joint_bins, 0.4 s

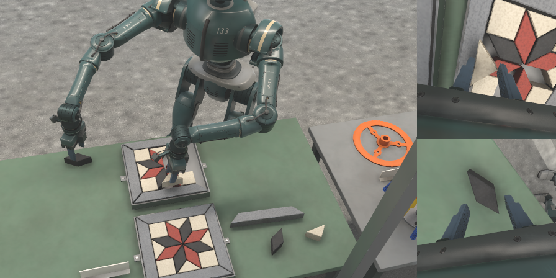R joints 82 23 -103 37 -81 75 -87, 627 -279 74, 0 1 -100, -98 -19 0, 60. L joints 72 24 -79 74 -107 80 3, 563 99 100, 11 -11 -99, -71 -70 0, 39. Torso joints 427. Base. Camera 1519 650 1584, -60 -26 -76, -46 89 6

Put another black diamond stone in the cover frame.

127 126 129 122 129 129 126 140 129 122 127 122 128 128 122 64 128 128 128 128
